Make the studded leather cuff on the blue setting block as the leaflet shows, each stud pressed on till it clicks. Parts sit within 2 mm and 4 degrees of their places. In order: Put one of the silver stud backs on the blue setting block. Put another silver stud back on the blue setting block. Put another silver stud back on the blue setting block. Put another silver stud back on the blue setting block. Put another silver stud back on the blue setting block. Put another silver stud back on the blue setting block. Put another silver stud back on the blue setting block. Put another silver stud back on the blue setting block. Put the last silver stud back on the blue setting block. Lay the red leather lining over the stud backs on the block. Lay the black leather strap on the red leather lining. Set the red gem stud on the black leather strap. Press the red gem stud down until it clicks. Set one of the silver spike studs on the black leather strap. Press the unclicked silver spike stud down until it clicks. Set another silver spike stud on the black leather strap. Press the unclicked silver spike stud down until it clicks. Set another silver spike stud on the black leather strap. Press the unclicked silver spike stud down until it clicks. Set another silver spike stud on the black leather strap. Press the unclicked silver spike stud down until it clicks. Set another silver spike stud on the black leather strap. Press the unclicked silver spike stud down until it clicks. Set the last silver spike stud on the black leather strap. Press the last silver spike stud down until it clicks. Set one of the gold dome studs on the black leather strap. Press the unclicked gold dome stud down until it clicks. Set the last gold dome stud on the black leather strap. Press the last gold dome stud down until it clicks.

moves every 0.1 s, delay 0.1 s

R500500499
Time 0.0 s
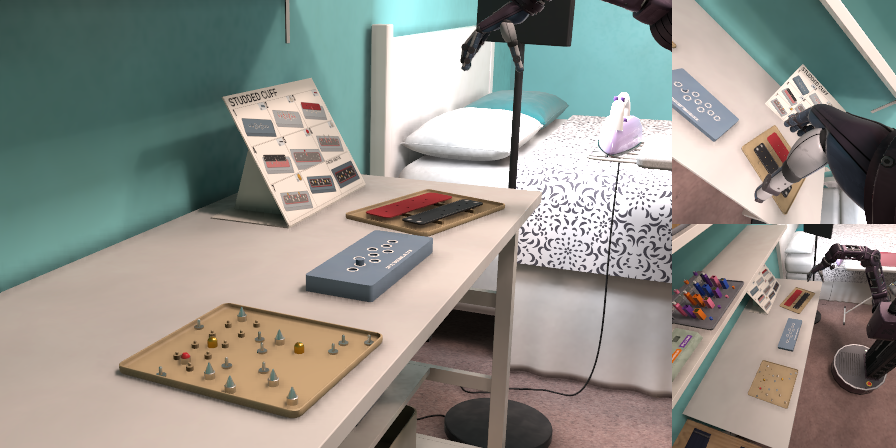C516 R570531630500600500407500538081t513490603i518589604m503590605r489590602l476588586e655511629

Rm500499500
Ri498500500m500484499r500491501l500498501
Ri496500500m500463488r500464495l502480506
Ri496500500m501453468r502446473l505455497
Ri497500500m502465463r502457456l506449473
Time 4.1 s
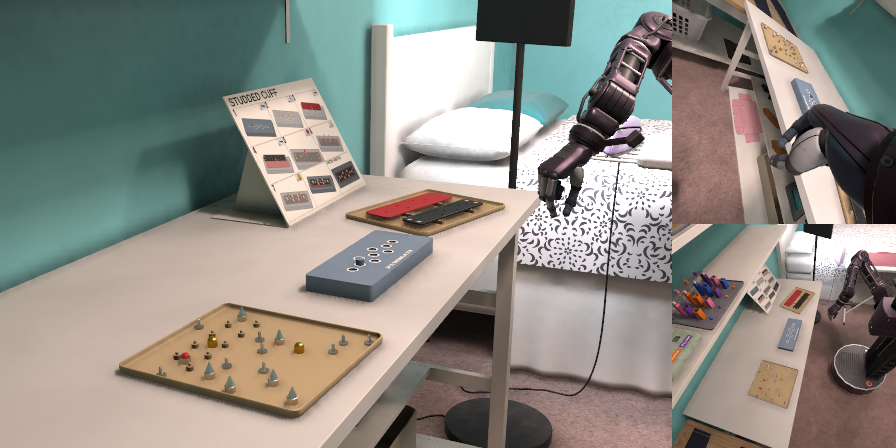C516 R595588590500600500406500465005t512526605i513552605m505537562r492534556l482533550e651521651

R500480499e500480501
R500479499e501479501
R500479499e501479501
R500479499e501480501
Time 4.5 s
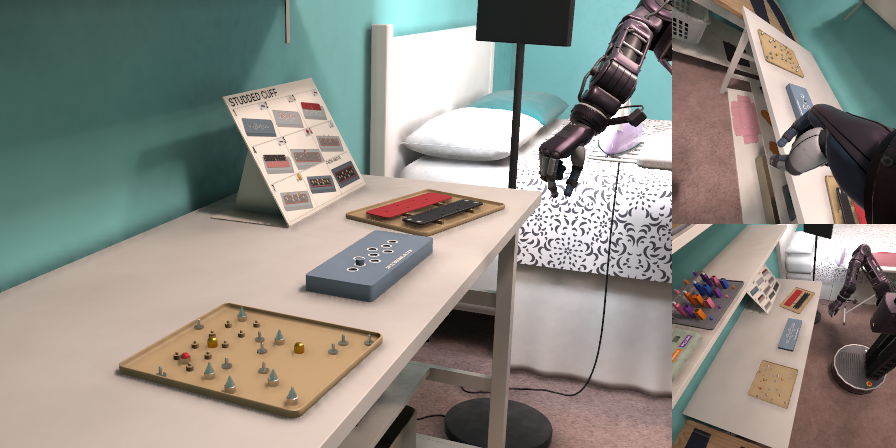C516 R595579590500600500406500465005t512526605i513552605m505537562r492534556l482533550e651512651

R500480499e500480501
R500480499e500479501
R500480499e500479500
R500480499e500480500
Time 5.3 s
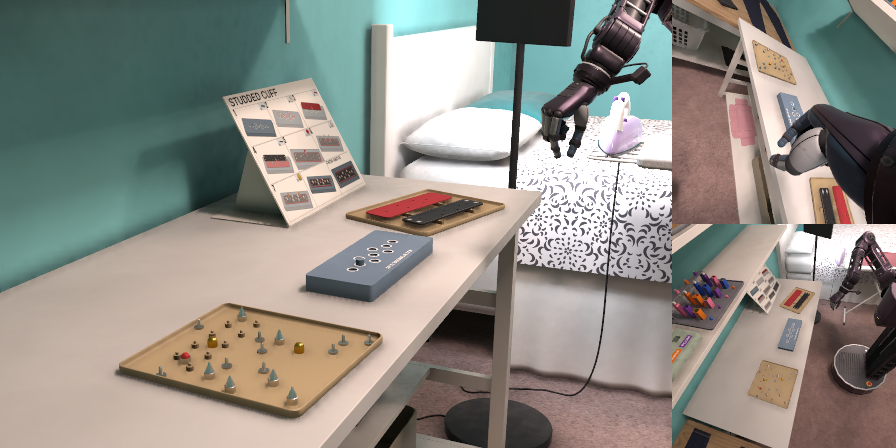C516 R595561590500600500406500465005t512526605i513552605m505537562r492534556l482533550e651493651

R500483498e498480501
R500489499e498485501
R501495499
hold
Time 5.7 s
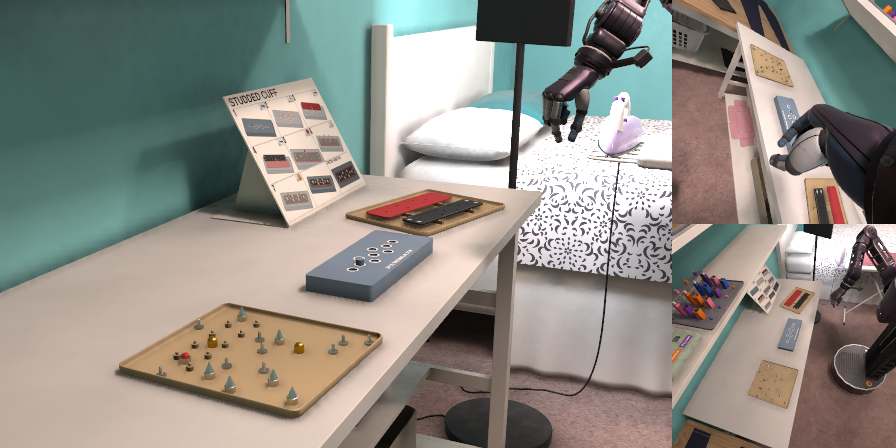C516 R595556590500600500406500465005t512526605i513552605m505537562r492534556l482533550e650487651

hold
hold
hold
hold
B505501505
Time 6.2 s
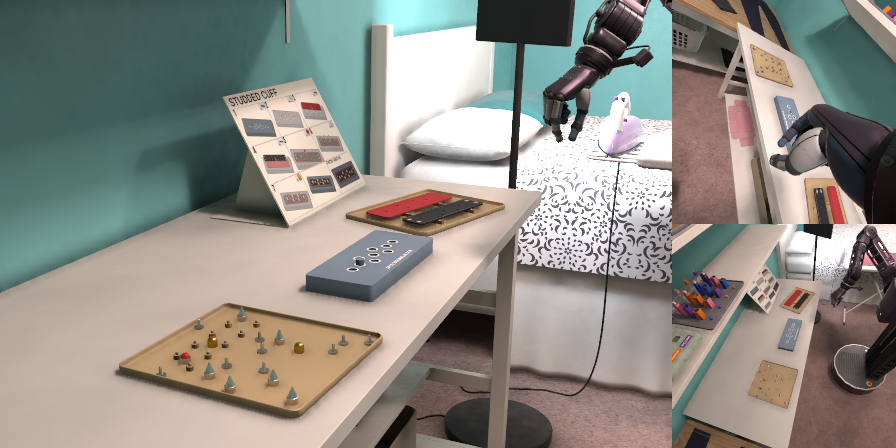C516 R595556590500600500406500465005t512526605i513552605m505537562r492534556l482533550e650487651

B514504515
B524508528
B534511539
B543514549
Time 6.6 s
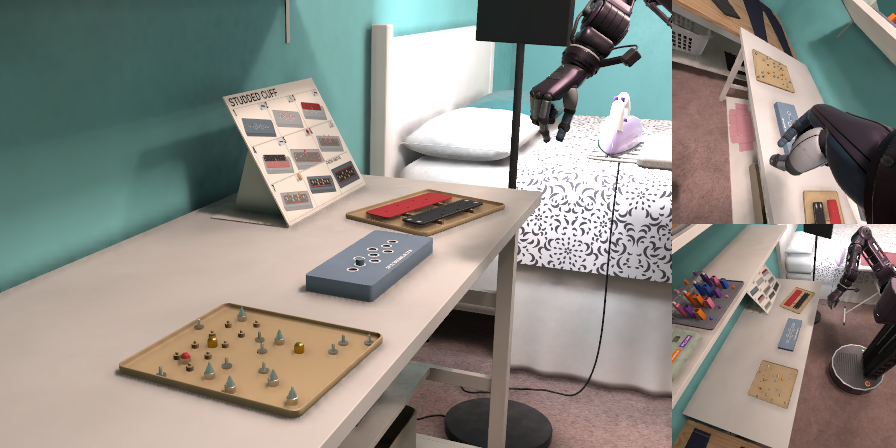C516 R583556584500600500409500458005t512526605i513552605m505537562r492534556l482533550e633487649

B551517558
B555519564
B560520568
B562521571
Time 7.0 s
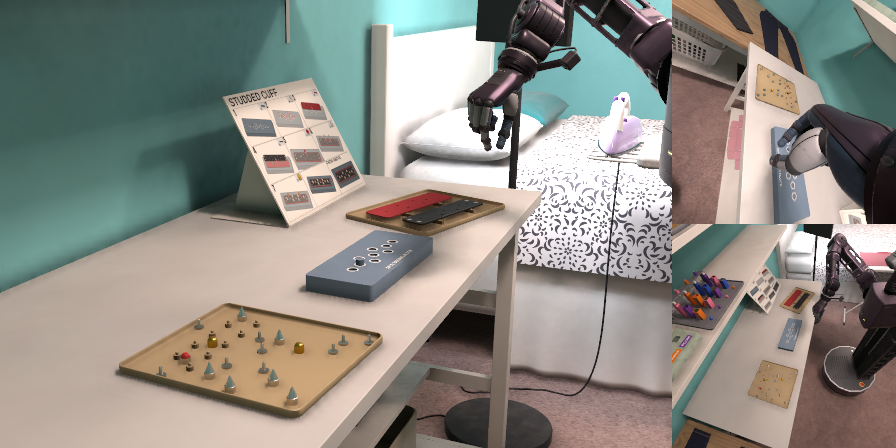C516 R554556565500600500419500442005t512526605i513552605m505537562r492534556l482533550e591487638

B564522574
B562522572
B559521568
B555519563
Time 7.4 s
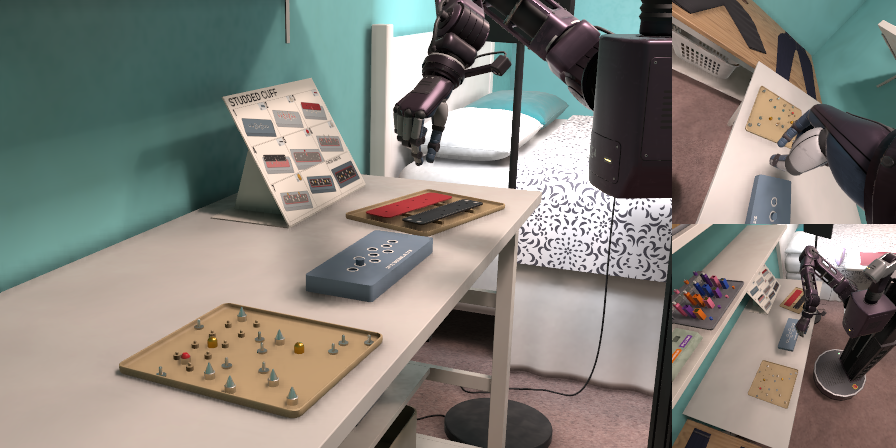C516 R525556537500600500433500426005t512526605i513552605m505537562r492534556l482533550e546487617

B549516556
R502499500 B541513547
B531510536
B521507525
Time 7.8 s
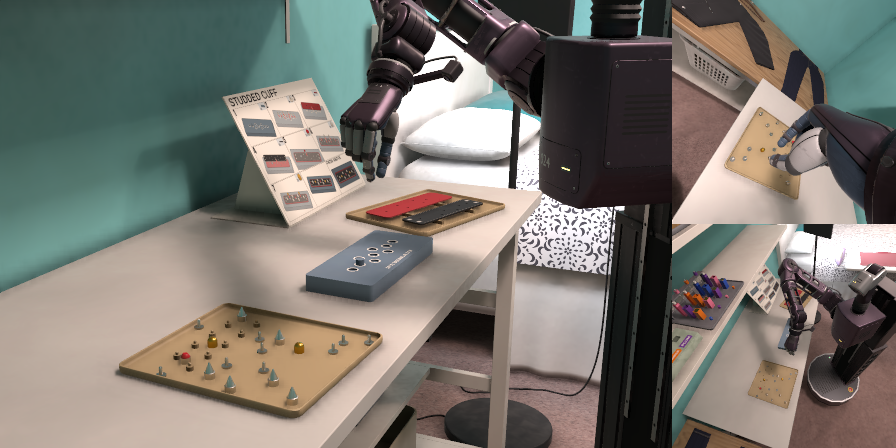C516 R509556515500600501444501417005t512526605i513552605m505537562r492534556l482533550e519487598

B511503513
hold
hold
hold
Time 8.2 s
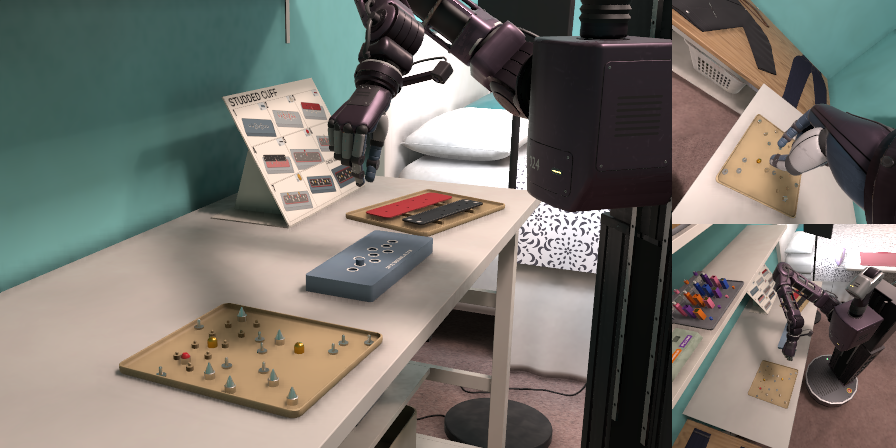C516 R508556512500600500446500416005t512526605i513552605m505537562r492534556l482533550e515487594

hold
hold
hold
hold
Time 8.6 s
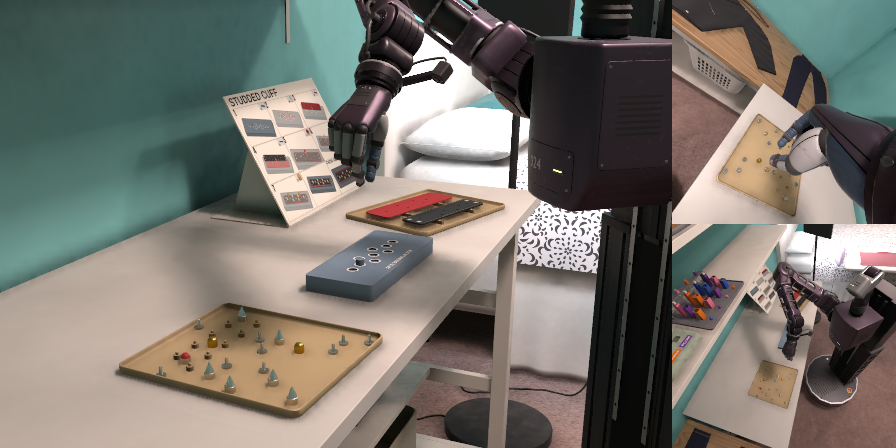C516 R508556512500600500446500416005t512526605i513552605m505537562r492534556l482533550e515487594

R501506499
R501514499
R502527499
R503539499
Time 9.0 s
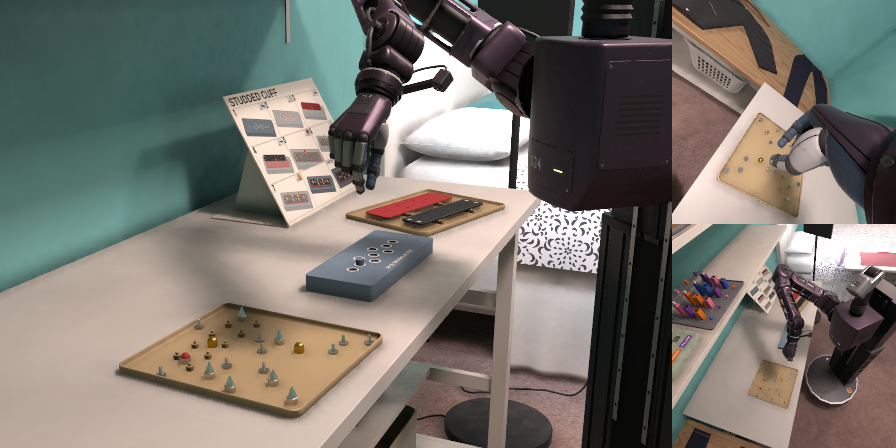C516 R508560512500600500446500416005t512526605i513552605m505537562r492534556l482533550e514488594

R503548498
R503552498
R504554498e478547489
R504554499499499500500e483548490
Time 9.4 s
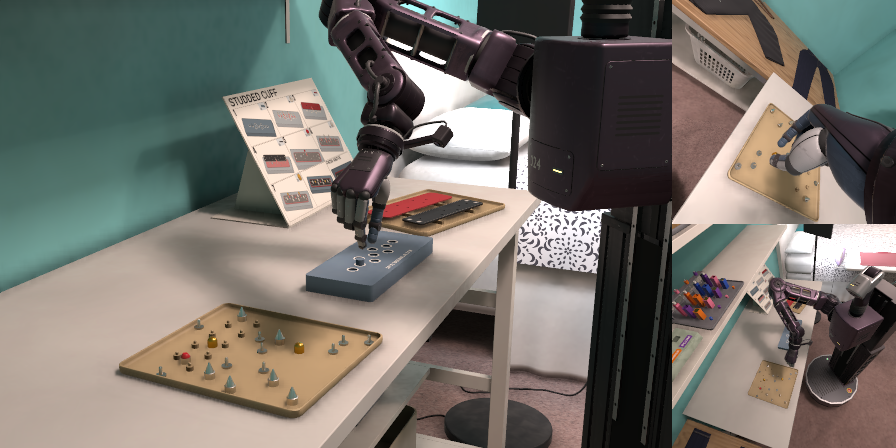C516 R509580512500600501446501416005t512526605i513552605m505537562r492534556l482533550e505503589

R504549499
R503544499
R502532499
R502520499
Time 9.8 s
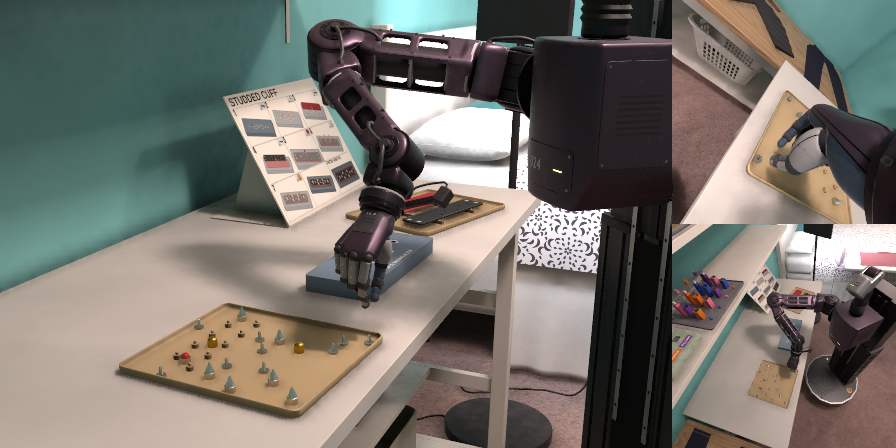C516 R510601511500600500447500415005t512526605i513552605m505537562r492534556l482533550e498525586

R502509499
R501503500
hold
hold
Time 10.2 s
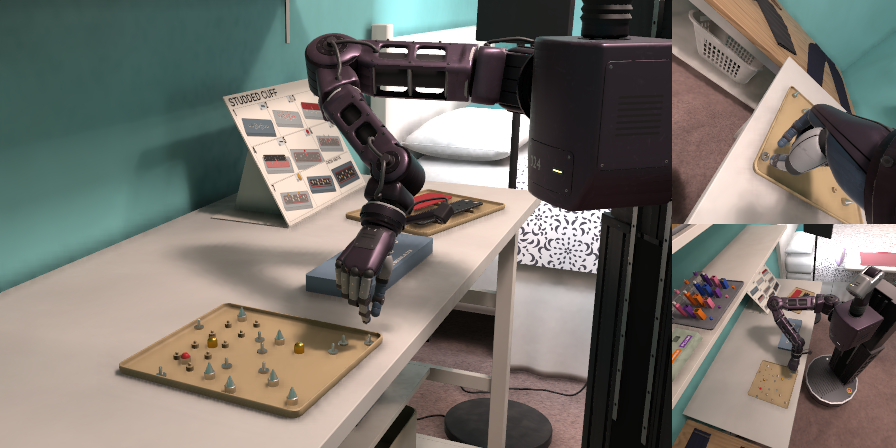C516 R510604511500600500447500415005t512526605i513552605m505537562r492534556l482533550e498527586

R501499499
hold
hold
R502499498
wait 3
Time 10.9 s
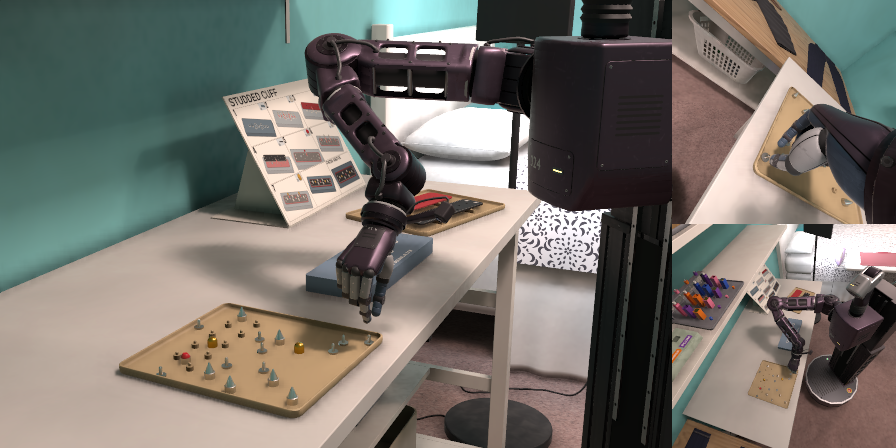C516 R511604511500600500447500415005t512526605i513552605m505537562r492534556l482533550e498527585

hold
hold
hold
hold
hold
R500500500
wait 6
R500504499t500501500i500499500
R500507499t501502500
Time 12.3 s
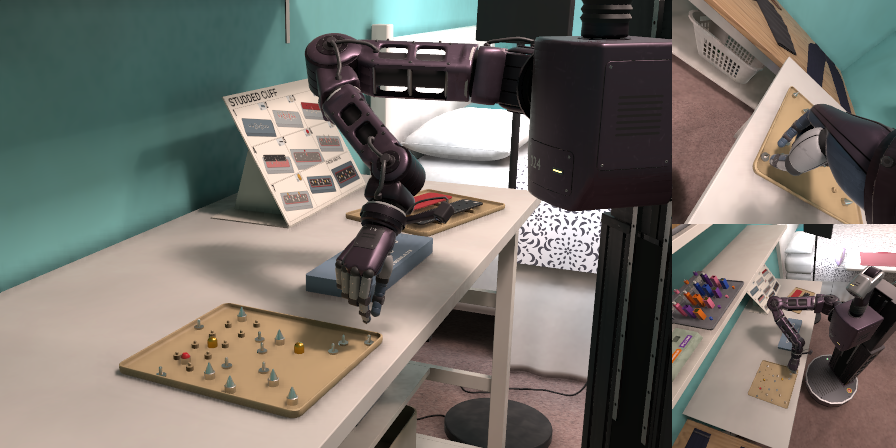C516 R510604511500600500447500415005t512526605i513552605m505537562r492534556l482533550e498527586

R500509499t500505499i500497499m500500499r500500499l501500499
R500509499501500501500t500501500i500499500m499500500r500501500l501500500e499504494
R500510499m500500501r500501500
R501509499m500500501r500500501
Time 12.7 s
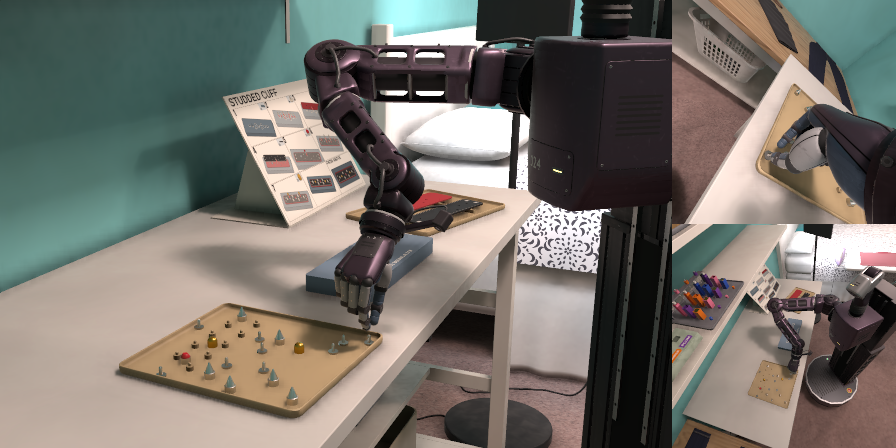C516 R510607511500600500447500415001t512530604i513550605m505537562r492534555l482533550e498530585

R501508499
R501507500
hold
hold
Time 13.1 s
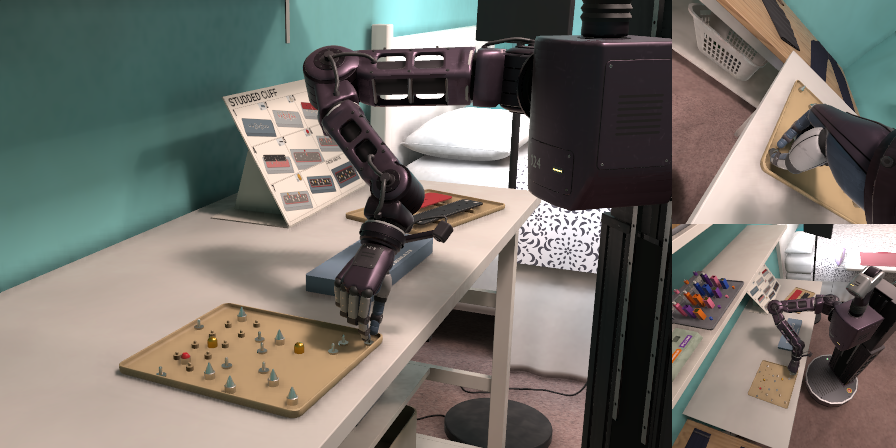C516 R510611511500600500447500415002t512528605i513550605m505537563r492534556l482533550e498533584

R501500499
Rt500506500i500495500
hold
Rt500506500i500495500
Ri500495500
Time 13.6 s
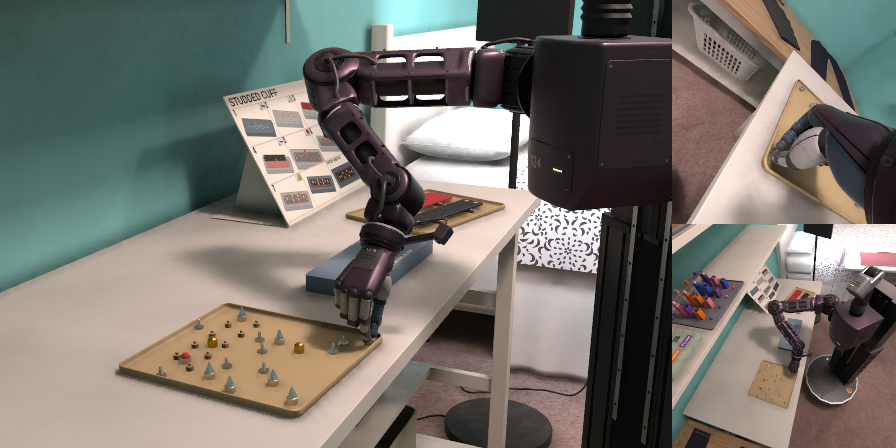C516 R510611511499600500447500415000t512532605i513547606m505537563r492534556l482533550e498533584

Rt501504498i501496498m500500499r500500499l500500499
Ri501496498m500500498r500500498
Rm500500497r500500497l500500498
Rt500504499i500497499
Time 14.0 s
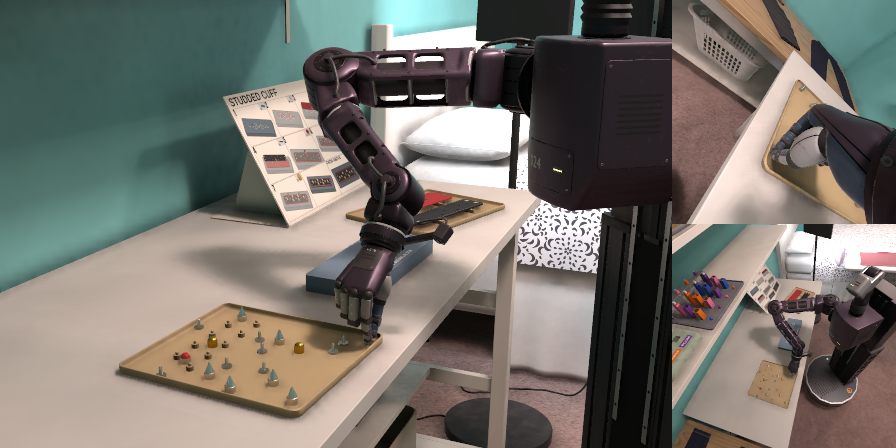C516 R510611511499600500447500415000t513533605i514546605m505537561r492534555l482533549e498533584

Rm500500498
hold
hold
R501494499
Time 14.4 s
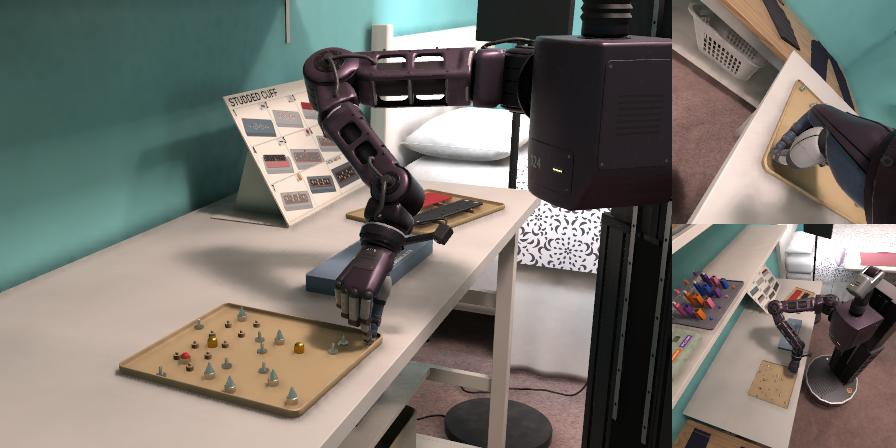C516 R510611511499600500447500415000t512533605i513547605m505537559r492534553l482533548e498533584

R500486500
R500475504
R500467511
R499470525
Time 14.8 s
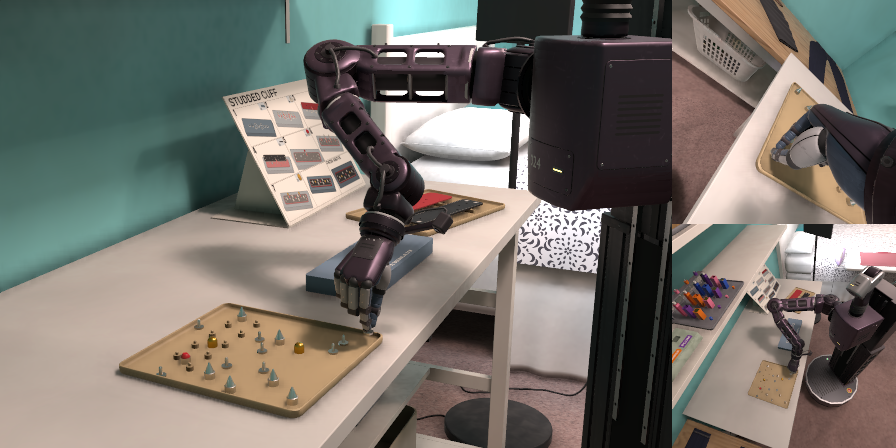C516 R510604512499600500447500415000t512533605i513547606m505537559r492534553l482533548e499526588

R497479538e519493554
R496491547500500499500e528510569
R496499552e538519572
R497503554e546517566
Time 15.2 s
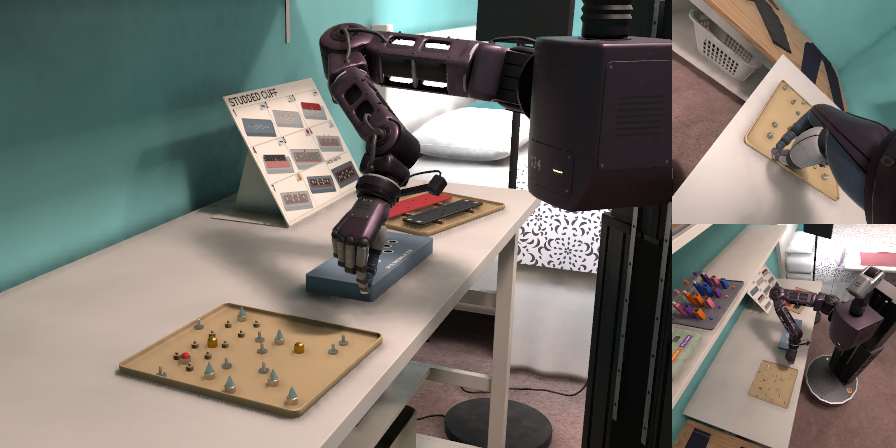C516 R508597529500600500447500415000t512533605i513547606m505537559r492534553l482533548e510527613

R497504554e553515560
R499503553e560514554
R501502554
R505501554500500500500
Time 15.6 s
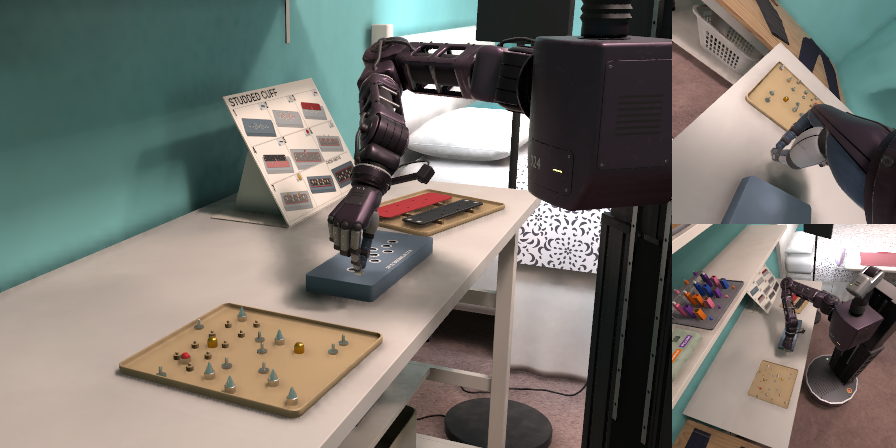C516 R508598552500600500447500415000t512533605i513547606m505537559r492534553l482533548e535532636

R508500552
R511499552
R514498551e570506515
R518498552
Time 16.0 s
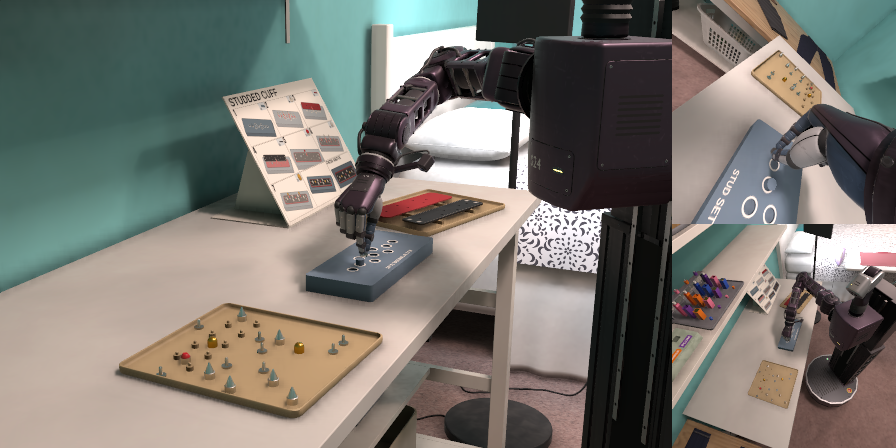C516 R511598571500600499447499415000t512533605i513547606m505537559r492534553l482533548e557536645

R520498550
R520497550
R520498550e553501493
R519501545e543505491
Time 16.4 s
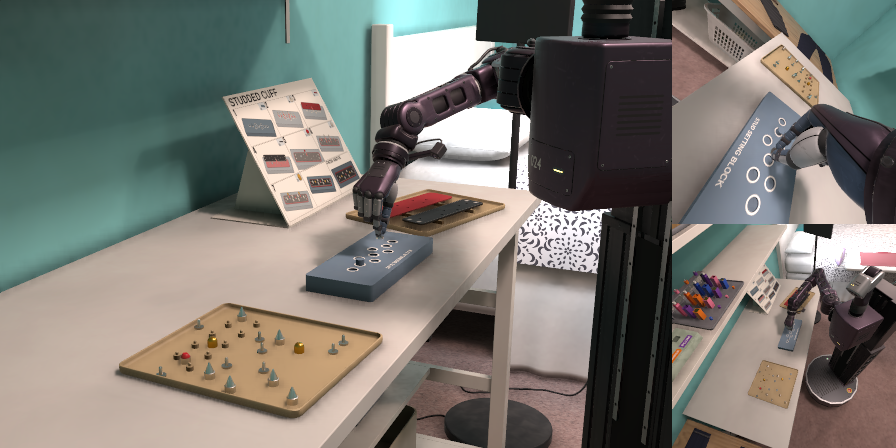C516 R520597595500600499447499416000t512533605i513547606m505537559r492534553l482533548e590536645

R517506539
R511510526
R505511514501500499500
R501507504
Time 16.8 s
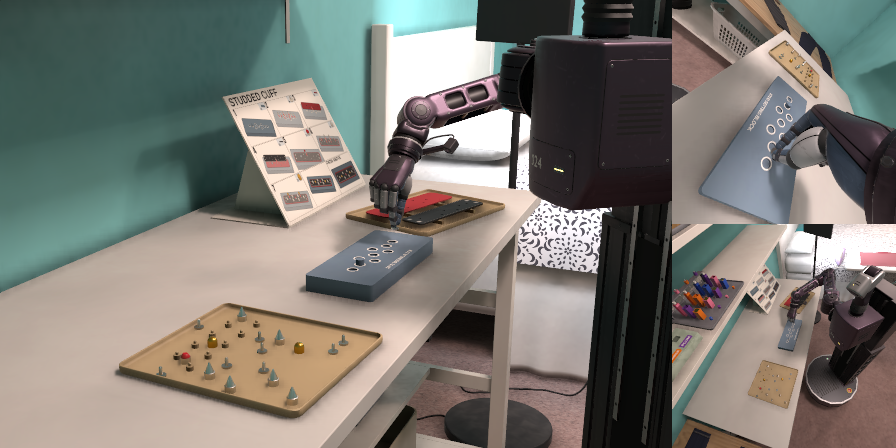C516 R526599609500600499447499415000t512533605i513547606m505537559r492534553l482533548e599537642

hold
hold
R500500499
hold
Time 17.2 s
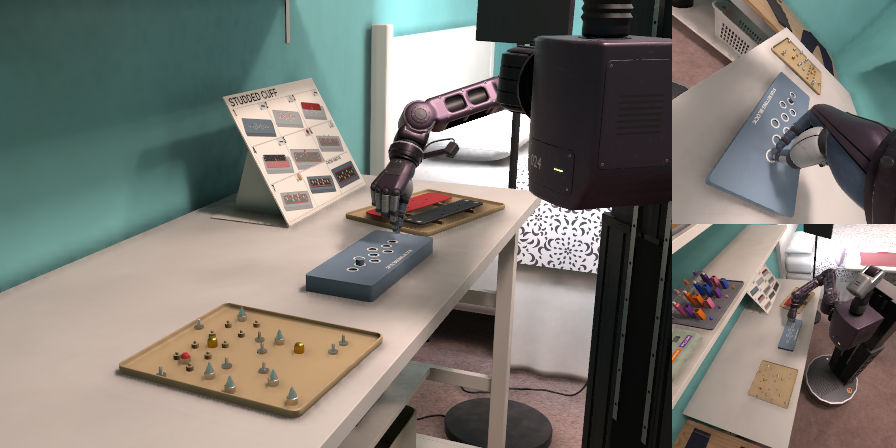C516 R527601610500600500447500415000t512533605i513547606m505537559r492534553l482533548e599537642

hold
R499500499
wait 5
R498500498
hold
hold
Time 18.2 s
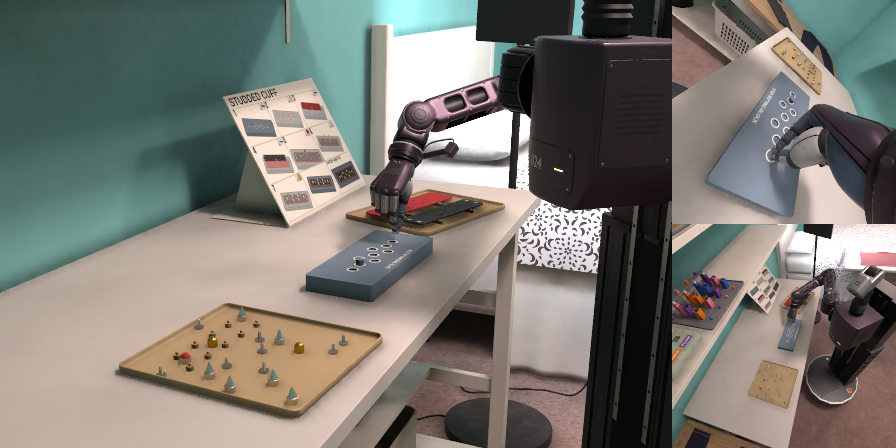C516 R526601610500600500447500415000t512533605i513547606m505537559r492534553l482533548e598537643

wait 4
R497502499
R496505499
R496507499
R497507499
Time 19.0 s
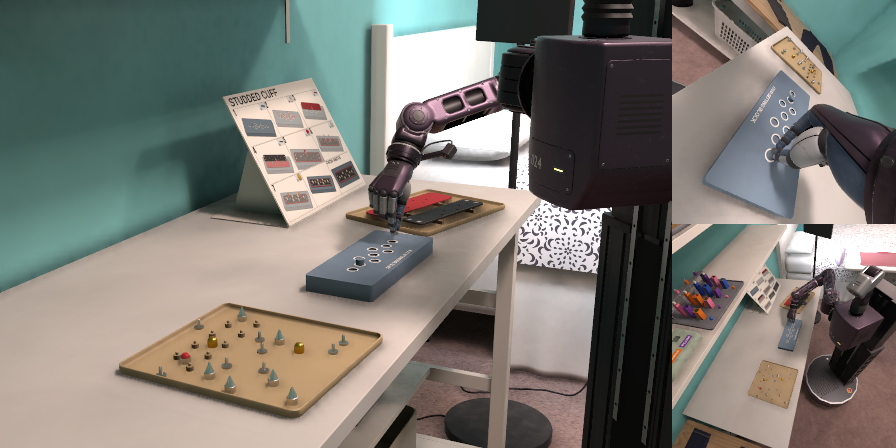C516 R525602610500600500447500415000t512533605i513547606m505537559r492534553l482533548e597538643

R499507499
R500506499
R499504499
hold
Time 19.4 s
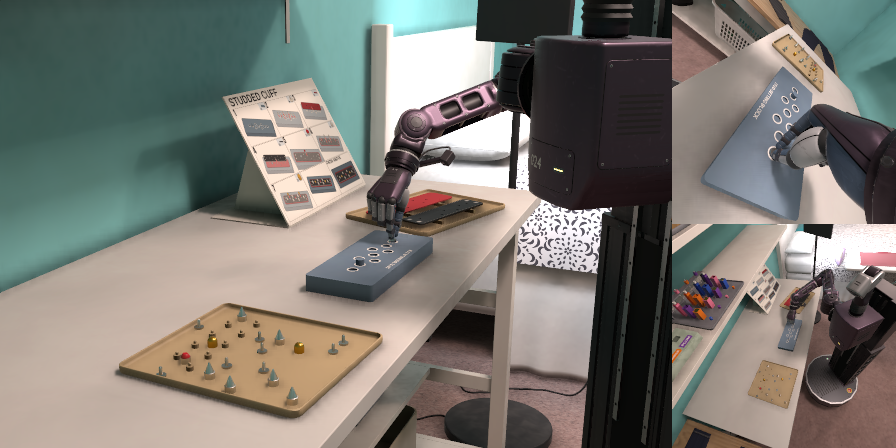C516 R525605610500600500447500415000t512533605i513547606m505537559r492534553l482533548e595538643

R500500498
hold
Rt502503499
hold
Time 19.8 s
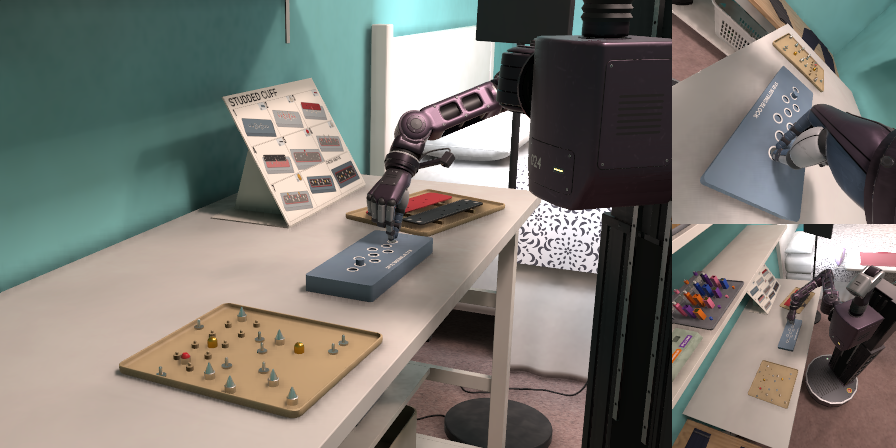C516 R525605610500600500447500415000t512533605i513547606m505537559r492534553l482533548e595538643

Rt501502499i500497499
Rt499501500i500499500
Rt499499500i500501500
Rt499497500i499503500
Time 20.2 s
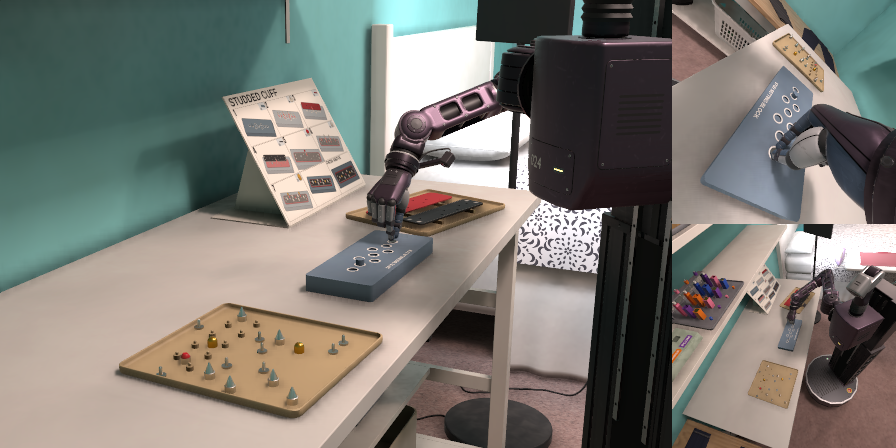C516 R525605610500600500447500415000t513533605i513547606m505537559r492534553l482533548e595538643

Rt500495500i500505500
Rt500492500i499507500m500500502r500500501l500500501
Rt500494500i499505500r500500502
Rl500500502
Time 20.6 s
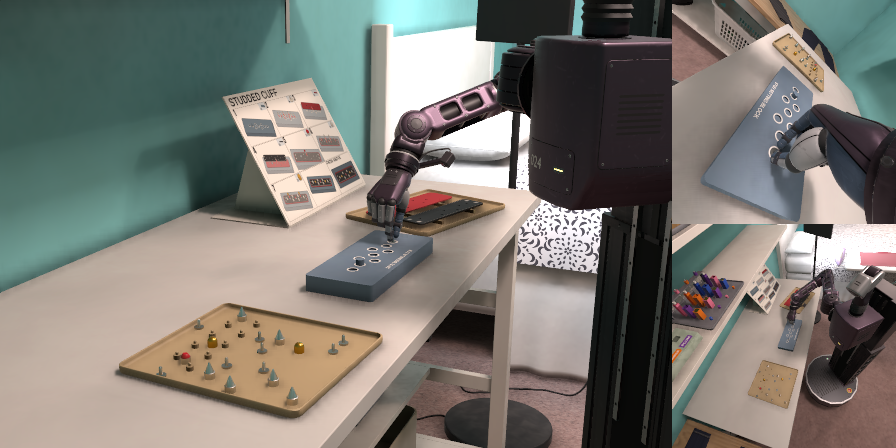C516 R525605610500600500447500415006t512526605i513553606m505537560r492534554l482533548e595538643

Ri500501500m500500501
Rm500500501
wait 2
R499494499
R499488496500499500500
